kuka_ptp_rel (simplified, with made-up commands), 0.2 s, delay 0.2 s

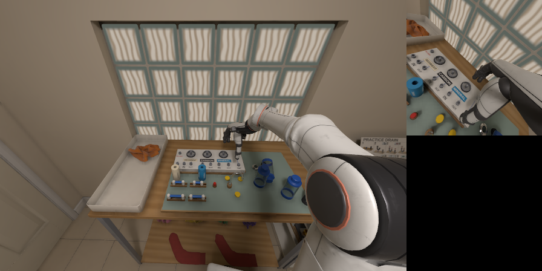R joints -4 8 103 17 44 -50, 648 135 186, -2 8 -100, 90 44 2, 115, tips 21 -3 177, 33 133 178, 9 134 178, -14 57 94, -30 55 84. Torso joints 494. Base. Camera 28 174 697, 80 16 -58, 19 -98 0

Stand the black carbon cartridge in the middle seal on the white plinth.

PTP_REL {A1 3.66, A2 -3.10, A3 2.34, A4 -0.20, A5 1.02, A6 -0.68}
GRIP(101.8)
SET_thumb({thumb_x 0.0, thumb_y 4.2, thumb_z 0.1})
SET_index({index_x 0.0, index_y -2.2, index_z 0.0})
SET_middle({middle_x 0.0, middle_y -3.2, middle_z 0.0})
